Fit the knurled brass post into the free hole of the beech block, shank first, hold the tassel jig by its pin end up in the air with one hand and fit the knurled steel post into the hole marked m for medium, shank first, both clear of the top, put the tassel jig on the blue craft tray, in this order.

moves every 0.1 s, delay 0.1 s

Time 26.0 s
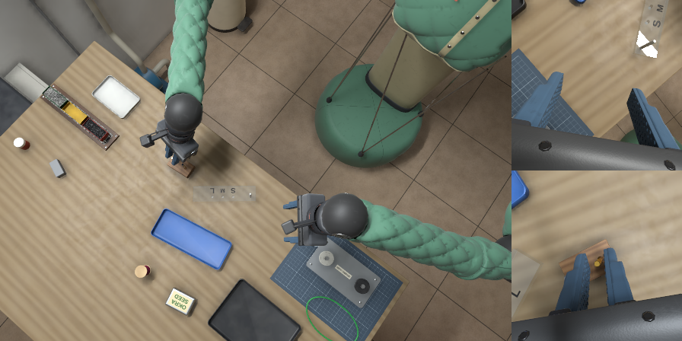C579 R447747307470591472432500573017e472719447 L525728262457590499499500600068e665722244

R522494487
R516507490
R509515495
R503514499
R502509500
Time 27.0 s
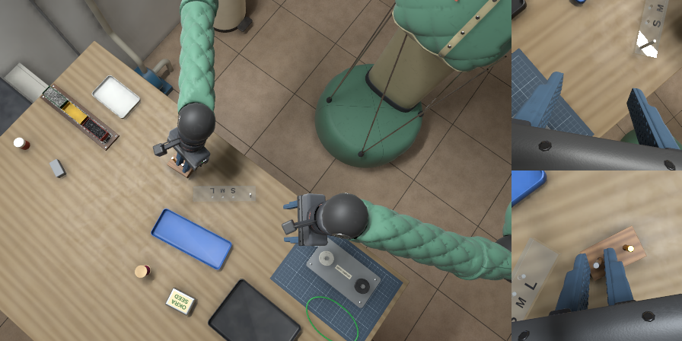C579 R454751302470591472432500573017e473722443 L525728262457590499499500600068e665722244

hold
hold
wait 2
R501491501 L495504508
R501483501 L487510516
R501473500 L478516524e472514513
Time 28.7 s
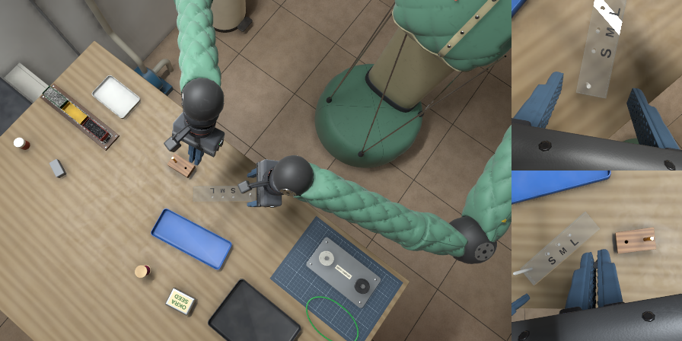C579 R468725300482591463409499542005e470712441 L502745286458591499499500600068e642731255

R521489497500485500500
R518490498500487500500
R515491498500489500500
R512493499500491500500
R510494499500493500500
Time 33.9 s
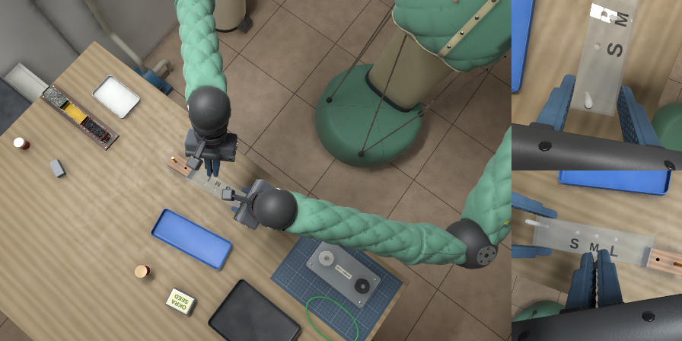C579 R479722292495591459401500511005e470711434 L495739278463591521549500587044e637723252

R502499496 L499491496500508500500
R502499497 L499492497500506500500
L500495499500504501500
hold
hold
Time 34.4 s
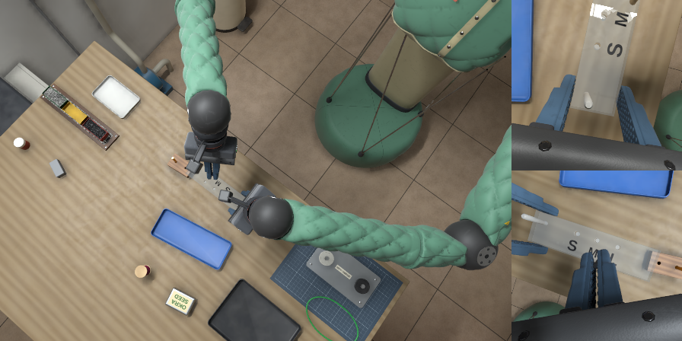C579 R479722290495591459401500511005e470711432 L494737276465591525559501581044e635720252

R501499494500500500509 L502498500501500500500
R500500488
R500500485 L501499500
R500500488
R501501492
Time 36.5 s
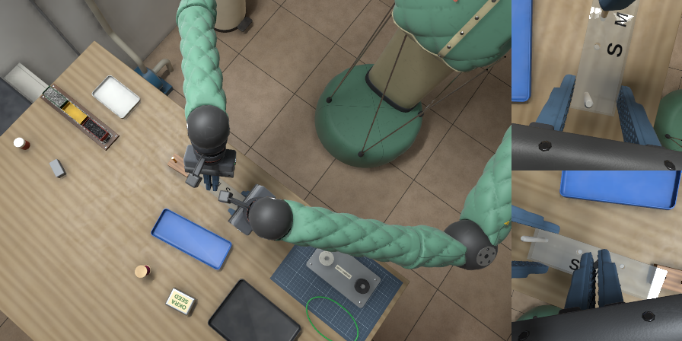C579 R478726284495591459401500511005e472712427 L494737276466591525559500581044e635720252

R502502500
R502502500
hold
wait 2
R502498500500500500515
hold
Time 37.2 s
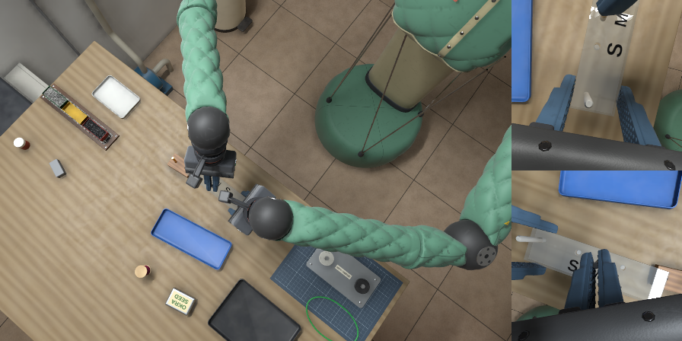C579 R478727284495591459401500511005e472713427 L494737276466590525559500581044e635720252

hold
hold
R501494503
R502485506
R500477513
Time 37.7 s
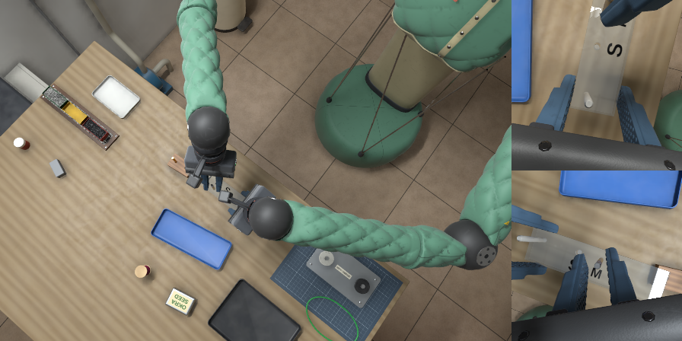C579 R478727284496591459401500511020e472713427 L494737276466590525559500581044e635720252

R497472522
R493472529 L499497496500499500500
R489476533 L495497490500498500500
R488481531 L489497481500497501500
R489483528 L484497471500496501500
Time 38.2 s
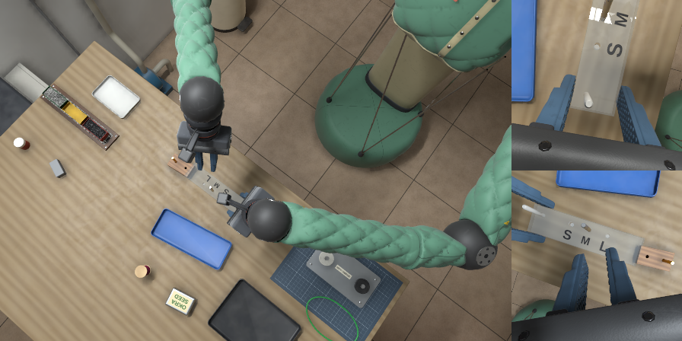C579 R475715296495591459401500511020e469708437 L493737274466591525558500581044e634719252

R492487522 L480498464500494501500
R494489518 L478500460500493501500
R498492511 L479507463500494501500
R500495505 L484517470500495501500
L488524478500496501500
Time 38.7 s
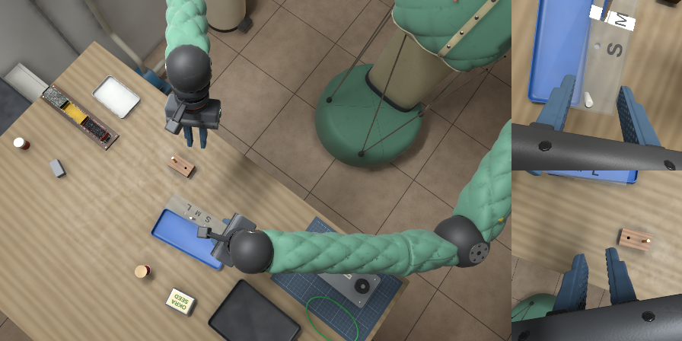C579 R470709307496591459401500511020e467704447 L482738256463590522550499587044e626714254

L491525483500497501500
L494519487500498501500
R502498501 L495515489500498501500
L497509493
hold
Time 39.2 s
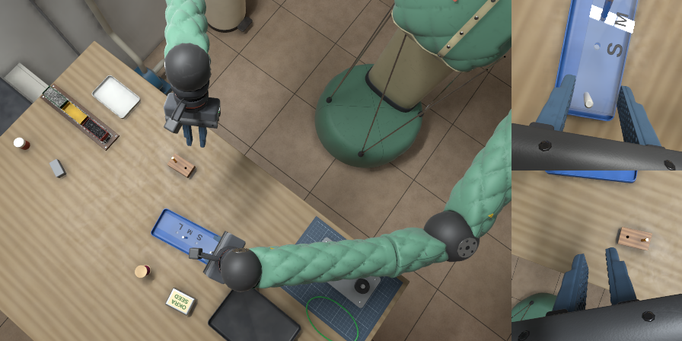C579 R470709307496591459401500511020e467704447 L476750247462590520545499589044e622716257

L501499500
hold
hold
L502506500e490505508
L502513500e490509510
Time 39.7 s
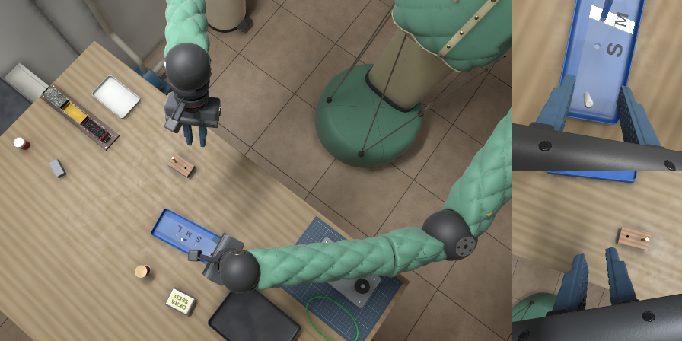C579 R470709307496591459401500511020e467704447 L476752246461590520545500589044e622716257

L502517500
L501514500
L501511500
L502508500
L502504500
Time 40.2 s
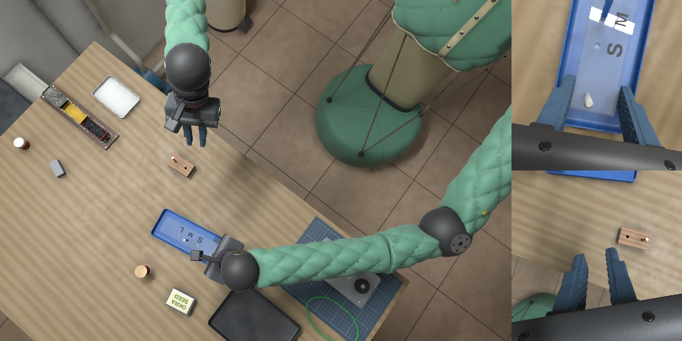C579 R470709307496591459401500511020e467704447 L476760246461590520545500589044e622720259

hold
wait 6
L502498501500500500510
L502498501500500500509
hold
hold
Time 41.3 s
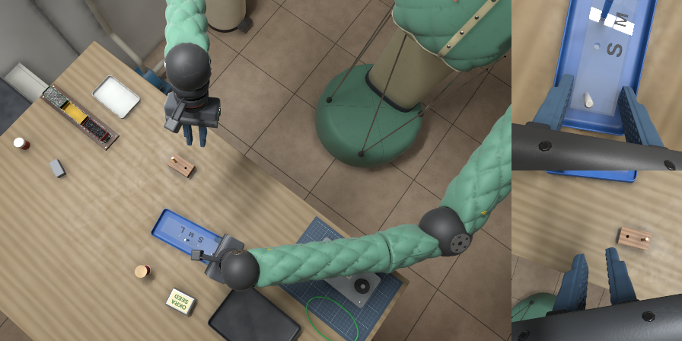C579 R470709307496591459401500511020e467704447 L476761246462590520545500589053e622721259

L501494500
L501486500
L504475499
L509467497
L514463494
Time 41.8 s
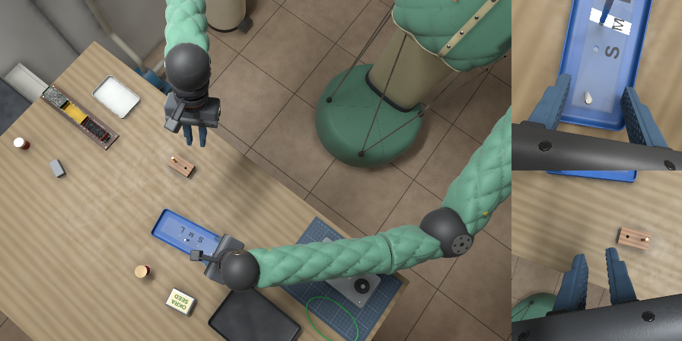C579 R470709307496591459401500511020e467704447 L476756246461590520545500589053e622719258

L519465491
L521470490
L519473491
L515477493
L512481494
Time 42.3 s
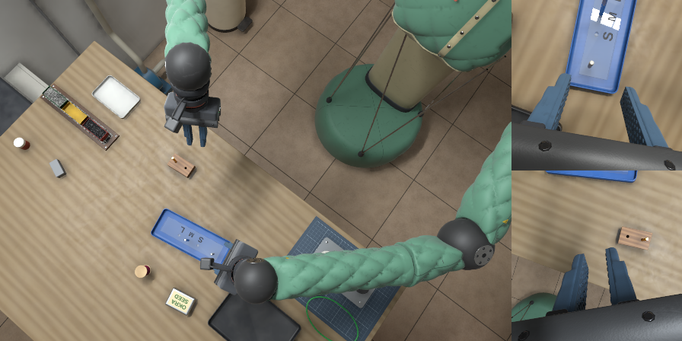C579 R470709307496591459401500511020e467704447 L485740242461590520545500589053e630713252

L509487496e496500502
Le493502504
hold
hold
hold
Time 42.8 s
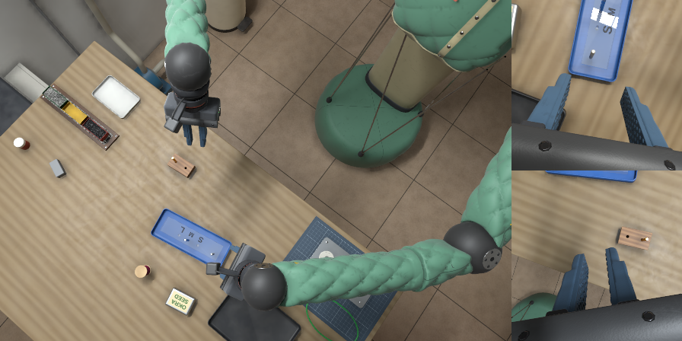C579 R470709307496591459401500511020e467704447 L488735240461590520545500589053e632712250

hold
L502498500
hold
hold
hold
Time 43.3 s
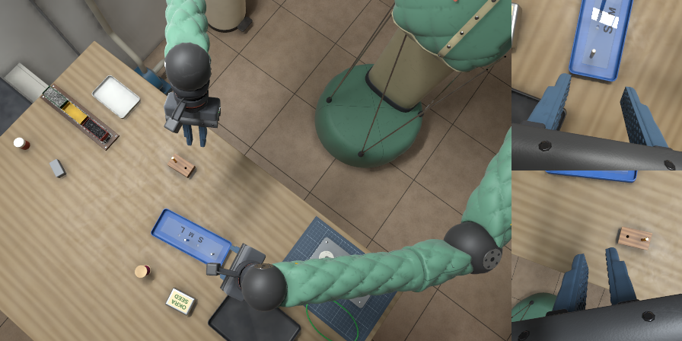C579 R470709307496591459401500511020e467704447 L488735240461590520545500589053e632712250

hold
hold
hold
hold
hold
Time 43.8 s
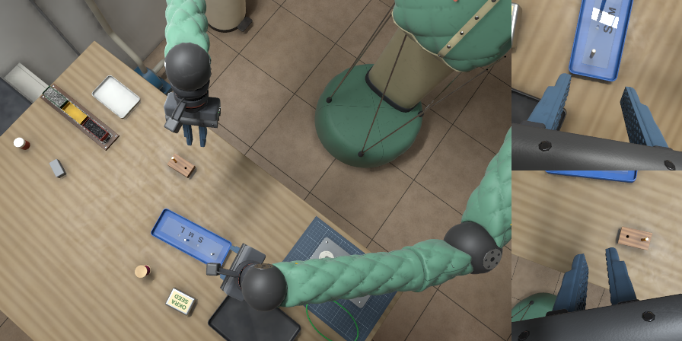C579 R470709307496591459401500511020e467704447 L488735240461590520545500589053e632712250

done
